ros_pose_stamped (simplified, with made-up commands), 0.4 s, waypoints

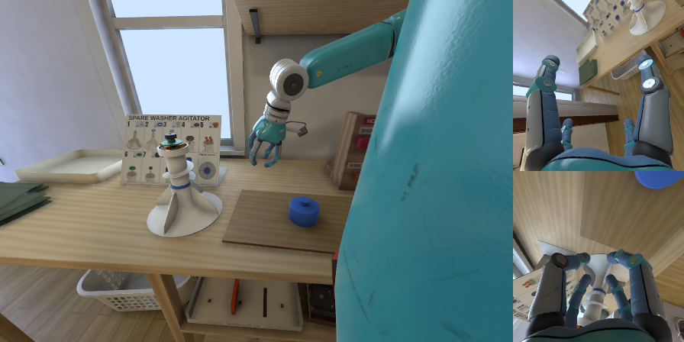R 372 -469 186, 36 -6 -93, 6 100 -4, 37, tips 0 -25 123, 25 0 123, 0 25 123, -25 0 123. L 382 254 458, 70 -53 -48, -66 -73 -15, 126, tips 0 73 123, 73 0 123, 0 -73 123, -73 0 123. Base. Head -57 26. Camera 126 -77 369, 50 -75 -43, -83 -55 0
right_pose: {position: {x: 0.3718, y: -0.4689, z: 0.1863}, orientation: {x: 0.027, y: 0.983, z: -0.027, w: 0.182}}
right_gripper: {position: 0.0368}
right_thumb: {thumb_x: 0.0000, thumb_y: -0.0249, thumb_z: 0.1231}
right_index: {index_x: 0.0252, index_y: 0.0000, index_z: 0.1233}
right_middle: {middle_x: 0.0000, middle_y: 0.0252, middle_z: 0.1230}
right_ring: {ring_x: -0.0248, ring_y: 0.0000, ring_z: 0.1230}
left_pose: {position: {x: 0.3819, y: 0.2539, z: 0.4576}, orientation: {x: 0.789, y: -0.344, z: 0.495, w: 0.119}}
left_gripper: {position: 0.1261}
left_thumb: {thumb_x: 0.0000, thumb_y: 0.0727, thumb_z: 0.1231}
left_index: {index_x: 0.0728, index_y: 0.0000, index_z: 0.1231}
left_middle: {middle_x: 0.0000, middle_y: -0.0728, middle_z: 0.1231}
left_ring: {ring_x: -0.0728, ring_y: 0.0000, ring_z: 0.1231}
base: {forward: 0.0000, left: 0.0000, turn_left: 0.000}
head: {pan: -0.987, tilt: 0.449}

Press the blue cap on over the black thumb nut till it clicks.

right_pose: {position: {x: 0.2373, y: -0.5062, z: 0.0936}, orientation: {x: 0.160, y: 0.987, z: -0.001, w: 0.003}}
right_gripper: {position: 0.0369}
right_thumb: {thumb_x: 0.0000, thumb_y: -0.0249, thumb_z: 0.1226}
right_index: {index_x: 0.0256, index_y: 0.0000, index_z: 0.1235}
right_middle: {middle_x: 0.0000, middle_y: 0.0257, middle_z: 0.1229}
right_ring: {ring_x: -0.0251, ring_y: 0.0000, ring_z: 0.1231}
left_pose: {position: {x: 0.3823, y: 0.2541, z: 0.4574}, orientation: {x: 0.789, y: -0.344, z: 0.495, w: 0.119}}
base: {forward: -0.0001, left: 0.0000, turn_left: 0.000}
